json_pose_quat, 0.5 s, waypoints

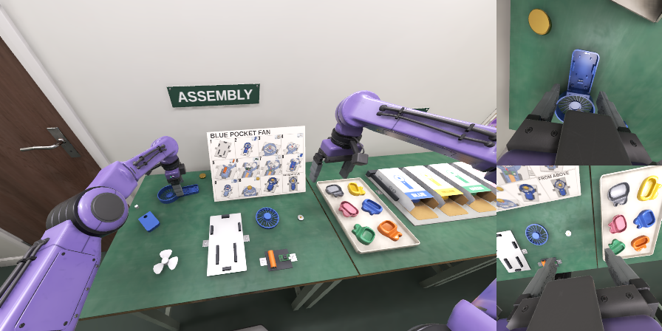R 472 -325 235, 0 0 -100, 0 -100 0, 94. L 685 213 43, 0 0 -100, -99 -15 0, 72. Base. Camera 134 -13 596, 76 -12 -64, -15 -99 0
{"right": {"position": [0.472, -0.325, 0.235], "rotation": [0.000, 1.000, 0.000, 0.000], "gripper": 0.094}, "left": {"position": [0.685, 0.213, 0.043], "rotation": [0.002, 0.757, -0.654, 0.000], "gripper": 0.072}, "base": [0.000, 0.000, 0.000]}

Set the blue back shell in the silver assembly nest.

{"left": {"position": [0.685, 0.213, 0.022]}}
